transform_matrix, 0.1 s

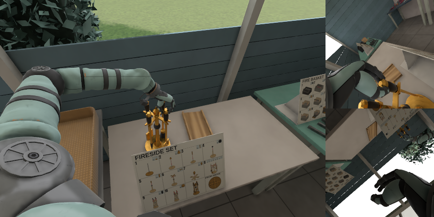R 460 -438 438, 97 -26 -2, 26 96 -5, 16, tips 13 25 105, 20 54 105, 6 53 105. L 492 296 337, 1 0 -100, -68 74 0, 17, tips 13 -23 104, 20 -52 105, 5 -53 105. Base. Head 32 44. Camera 65 44 831, 61 38 -69, 53 -85 0
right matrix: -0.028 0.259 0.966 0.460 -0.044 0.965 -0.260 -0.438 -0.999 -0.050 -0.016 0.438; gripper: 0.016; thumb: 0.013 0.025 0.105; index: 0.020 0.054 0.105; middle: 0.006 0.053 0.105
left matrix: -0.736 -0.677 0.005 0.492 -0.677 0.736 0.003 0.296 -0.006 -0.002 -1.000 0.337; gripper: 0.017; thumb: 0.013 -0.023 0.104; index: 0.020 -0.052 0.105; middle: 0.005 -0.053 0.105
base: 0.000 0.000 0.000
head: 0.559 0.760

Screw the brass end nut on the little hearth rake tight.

right matrix: -0.028 0.259 0.966 0.460 -0.044 0.965 -0.260 -0.438 -0.999 -0.050 -0.015 0.438; middle: 0.006 0.054 0.105
left matrix: -0.701 -0.714 0.005 0.492 -0.714 0.701 0.003 0.296 -0.006 -0.001 -1.000 0.338; gripper: 0.002; thumb: 0.013 -0.036 0.101; index: 0.019 -0.046 0.103; middle: 0.005 -0.046 0.102
head: 0.557 0.760
